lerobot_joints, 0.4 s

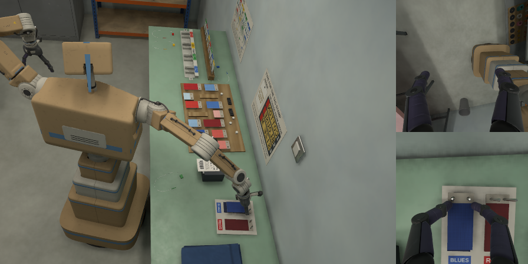R joints 67 129 -133 68 -12 22 -138, -147 -806 40, 6 -36 -93, -99 -17 0, 37, tips 0 -28 146, 0 26 147. L joints -9 132 18 124 -67 35 -128, 288 413 235, 0 0 -100, 0 -100 0, 126, tips 0 75 146, 0 -74 147. Torso joints 450. Base. Camera -915 -454 1528, 62 -2 -79, 16 -98 15
{"right_j1.pos": 66.7, "right_j2.pos": 128.5, "right_j3.pos": -133.4, "right_j4.pos": 67.6, "right_j5.pos": -12.2, "right_j6.pos": 22.3, "right_j7.pos": -138.1, "right_grip.pos": 29, "right_thumb_x.pos": 0.0, "right_thumb_y.pos": -27.6, "right_thumb_z.pos": 146.0, "right_index_x.pos": 0.0, "right_index_y.pos": 25.9, "right_index_z.pos": 146.9, "left_j1.pos": -8.6, "left_j2.pos": 132.0, "left_j3.pos": 18.0, "left_j4.pos": 123.9, "left_j5.pos": -66.7, "left_j6.pos": 35.1, "left_j7.pos": -127.8, "left_grip.pos": 100, "left_thumb_x.pos": 0.0, "left_thumb_y.pos": 74.5, "left_thumb_z.pos": 146.0, "left_index_x.pos": 0.0, "left_index_y.pos": -74.1, "left_index_z.pos": 146.5, "t1.pos": 450.3, "forward.pos": 0.0, "left.pos": 0.0, "turn_left.pos": 0.0}

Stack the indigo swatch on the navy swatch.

{"right_j1.pos": 68.9, "right_j2.pos": 127.8, "right_j3.pos": -135.5, "right_j4.pos": 66.6, "right_j5.pos": -11.8, "right_j6.pos": 21.7, "right_j7.pos": -138.3, "right_grip.pos": 18, "right_thumb_x.pos": 0.0, "right_thumb_y.pos": 1.1, "right_thumb_z.pos": 134.2, "right_index_x.pos": 0.0, "right_index_y.pos": -15.1, "right_index_z.pos": 125.9, "left_j1.pos": -8.6, "left_j2.pos": 132.0, "left_j3.pos": 18.0, "left_j4.pos": 123.9, "left_j5.pos": -66.7, "left_j6.pos": 35.1, "left_j7.pos": -127.8, "left_grip.pos": 100, "left_thumb_x.pos": 0.0, "left_thumb_y.pos": 74.5, "left_thumb_z.pos": 146.0, "left_index_x.pos": 0.0, "left_index_y.pos": -74.1, "left_index_z.pos": 146.5, "t1.pos": 450.3, "forward.pos": 0.0, "left.pos": 0.0, "turn_left.pos": 0.0}
